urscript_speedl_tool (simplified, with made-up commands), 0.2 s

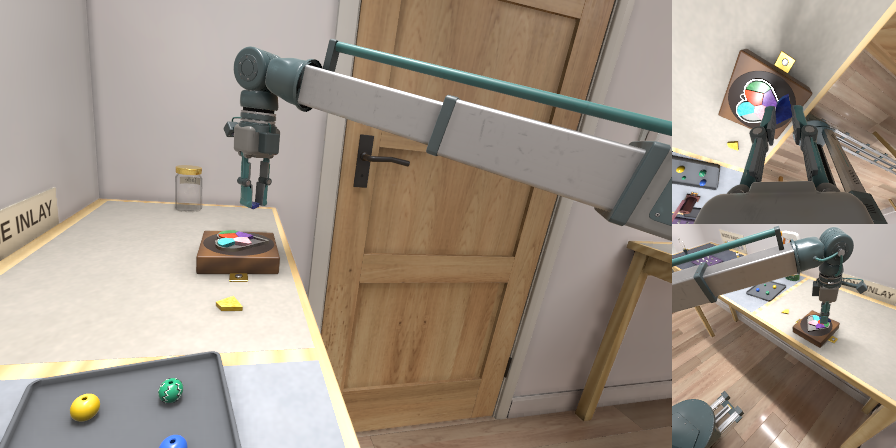R -141 162 679, 0 100 0, 68 0 74, 21. Base. Camera 1227, 3 28 96, 99 -12 0

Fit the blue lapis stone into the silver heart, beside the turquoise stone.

speedl(in_tool([-0.040, -0.082, 0.027, 0.00, 0.00, -1.91]), a=5)
rq_move(216)
set_base([0.000, 0.000, 0.00])
